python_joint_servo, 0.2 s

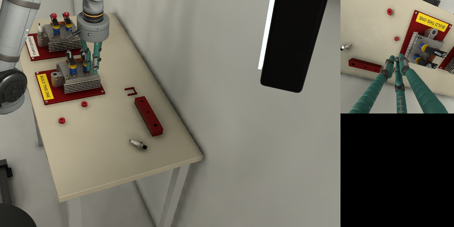R joints 16 -46 21 104 -17 63 -46, 511 134 1009, 0 0 -100, -86 51 0, 16. Torso joints 780. Base. Camera 224 -830 1808, 40 59 -70, 89 -42 15
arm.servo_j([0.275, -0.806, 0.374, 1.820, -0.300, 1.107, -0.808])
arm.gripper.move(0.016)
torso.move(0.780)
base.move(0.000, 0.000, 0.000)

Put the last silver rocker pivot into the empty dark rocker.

arm.servo_j([0.222, -0.882, 0.366, 1.768, -0.319, 1.181, -0.707])
arm.gripper.move(0.010)
